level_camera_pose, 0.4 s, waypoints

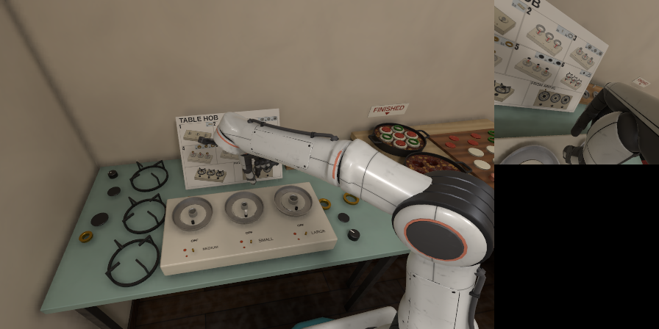R 29 587 598, 9 100 -4, 42 0 91, 7, tips 21 46 177, 22 87 178, 9 62 106, -14 57 93, -30 56 85. Base. Camera 762, 0 67 74, 100 0 0
R507647399509600496542500591007t500500500i500500500m500500500r500500500l500500500 B500500500

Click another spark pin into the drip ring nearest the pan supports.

R525648410520598501498499600007
